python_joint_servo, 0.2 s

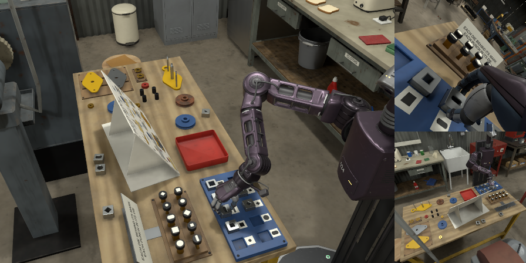R joints 98 30 -123 120 36 -62 98, 476 -36 859, 5 -3 -100, 97 24 4, 30, tips 13 15 104, 19 58 105, 5 59 105, -8 36 47, -18 36 42. Torso joints 629. Base. Camera 628 715 1843, -6 -76 -65, -100 7 1
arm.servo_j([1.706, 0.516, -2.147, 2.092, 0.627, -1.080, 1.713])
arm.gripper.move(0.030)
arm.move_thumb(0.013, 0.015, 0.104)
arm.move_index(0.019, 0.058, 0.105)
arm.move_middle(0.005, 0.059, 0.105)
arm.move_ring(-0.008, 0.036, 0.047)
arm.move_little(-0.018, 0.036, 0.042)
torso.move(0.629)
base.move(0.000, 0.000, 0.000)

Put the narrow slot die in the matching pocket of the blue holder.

arm.servo_j([1.700, 0.529, -2.144, 2.068, 0.657, -1.031, 1.690])
arm.gripper.move(0.016)
arm.move_thumb(0.014, 0.039, 0.098)
arm.move_index(0.018, 0.045, 0.101)
arm.move_middle(0.005, 0.048, 0.101)
